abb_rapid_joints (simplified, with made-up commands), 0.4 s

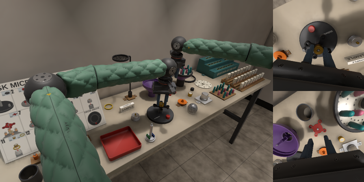R joints 107 40 -104 84 -77 88 -141, 897 -255 123, 0 0 -100, 6 -100 0, 33. L joints 99 21 -94 103 98 -87 -116, 708 -87 79, 0 0 -100, 30 95 0, 28. Torso joints 462. Camera 104 273 587, 80 -28 -54, -31 -95 4
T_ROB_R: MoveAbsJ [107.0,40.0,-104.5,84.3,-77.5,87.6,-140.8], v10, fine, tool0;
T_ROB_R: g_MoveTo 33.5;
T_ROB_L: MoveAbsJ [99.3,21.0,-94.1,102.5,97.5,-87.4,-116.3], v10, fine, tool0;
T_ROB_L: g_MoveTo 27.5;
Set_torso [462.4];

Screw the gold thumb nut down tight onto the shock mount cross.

T_ROB_R: MoveAbsJ [107.0,40.0,-104.5,84.3,-77.5,87.5,-140.8], v10, fine, tool0;
T_ROB_L: MoveAbsJ [98.3,21.0,-93.0,102.6,96.8,-88.3,-145.7], v20, fine, tool0;
T_ROB_L: g_MoveTo 0.0;
Set_torso [463.4];
